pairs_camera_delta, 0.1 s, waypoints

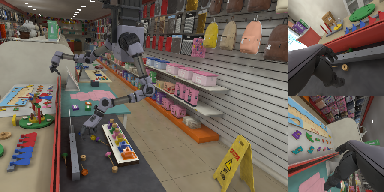R -927 -243 2018, 9 63 77, -85 -36 39, 96, tips 15 -12 123, 26 105 124, 5 106 125, -16 106 122, -40 102 103. L -339 247 1187, -8 96 28, 64 -17 75, 64, tips 15 -7 124, 24 -86 125, 5 -86 126, -11 -40 66, -27 -38 59. Base. Camera 745, 8 -96 -28

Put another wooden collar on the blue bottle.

R: position x=+0 y=-1 z=+0 rotation rx=-0.4 ry=-0.6 rz=-0.3 | L: position x=-2 y=+6 z=-2 rotation rx=+0.4 ry=-5.3 rz=-1.6 thumb thumb_x=+0 thumb_y=+0 thumb_z=+0 index index_x=+0 index_y=+0 index_z=+0 middle middle_x=+0 middle_y=+1 middle_z=+0 ring ring_x=+0 ring_y=+0 ring_z=-1 little little_x=+0 little_y=+0 little_z=+0 | base forward=+0 left=+1 turn_left=-0.1
